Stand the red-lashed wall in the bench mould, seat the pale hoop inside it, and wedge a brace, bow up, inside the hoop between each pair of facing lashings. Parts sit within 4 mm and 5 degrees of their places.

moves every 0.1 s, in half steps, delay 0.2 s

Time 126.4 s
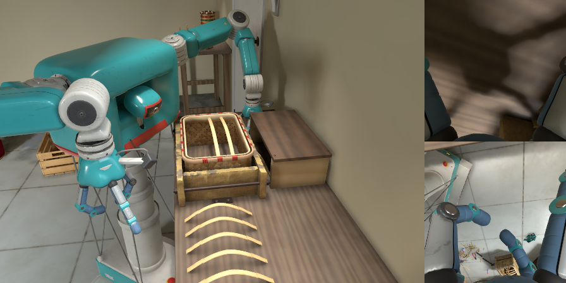C529 R446597368500600500427500431021t500483611i594500611m500517611r406500611e373547363 L537653549502600505594500465126t500604600i604500600m500396600r396500600e522554602

L497498520r498500497
L497498520r498500497
L497498520
L496498519r498500497
L496496519
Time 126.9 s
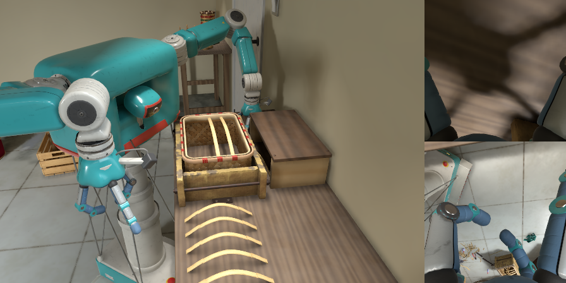C529 R446597368500600500427500431021t500483611i594500611m500517611r406500611e373547363 L536654555502600505594500465126t500604600i604500600m500396600r397500602e519554606

L497496520
L497498520
L497498520
L497498520
L497498520
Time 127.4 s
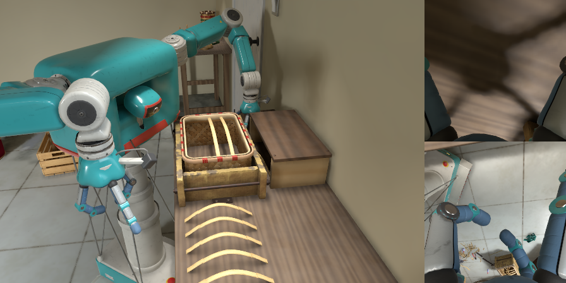C529 R446597368500600500427500431021t500483611i594500611m500517611r406500611e373547363 L535654560502600505594500465126t500604600i604500600m500396600r398500602e515553610

L496498519
L497496518
L498496516
hold
hold
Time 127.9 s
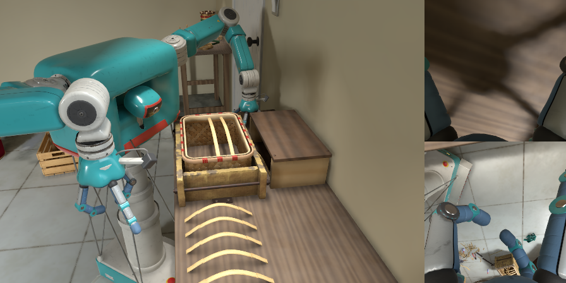C529 R446597368500600500427500431021t500483611i594500611m500517611r406500611e373547363 L535653565502600505594500465126t500604600i604500600m500396600r398500603e511552613

hold
L504496488497500500500
L507494478494500501500
L509494472493500502500
L507494470495500504500
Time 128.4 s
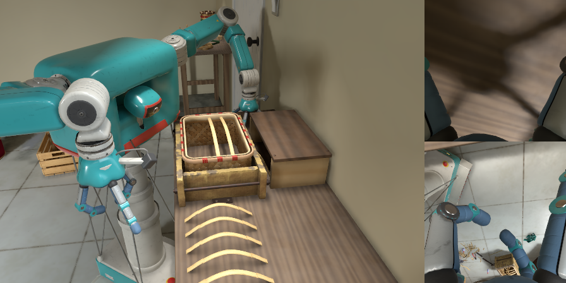C529 R446597368500600500427500431021t500483611i594500611m500517611r406500611e373547363 L535653564502600503594500465126t500604600i604500600m500396600r398500603e512552612

L503496470
L500498470498498499500
L500498470
L499498472500496500500
L496498479500494500500
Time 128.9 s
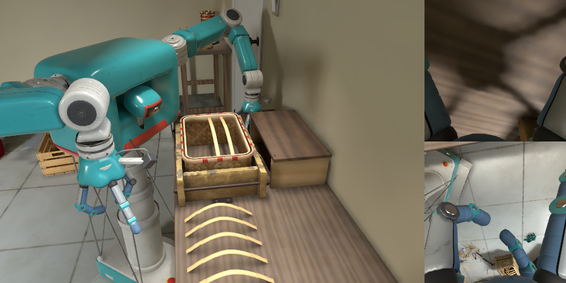C529 R446597368500600500427500431021t500483611i594500611m500517611r406500611e373547363 L536653556500600500594500466126t500604600i604500600m500396600r398500603e517553608

L494496485500494500500
L493496490500494500500
L492498491500492500500
L492498491500492500500
L492498491500494500500
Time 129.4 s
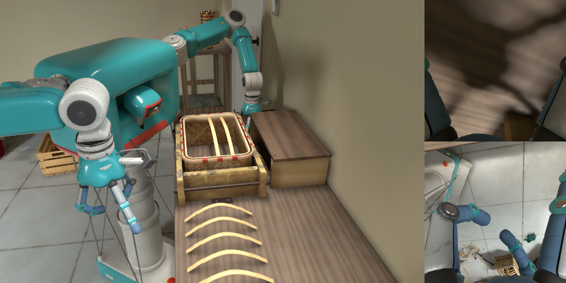C529 R446597368500600500427500431021t500483611i594500611m500517611r406500611e373547363 L535653551500600500596500471126t500604600i604500600m500396600r398500603e519554605

L493498492500494500500e506496492
L493498492500494500500
L493496492500494500500
L492496494500494500500
L493498492500494500500
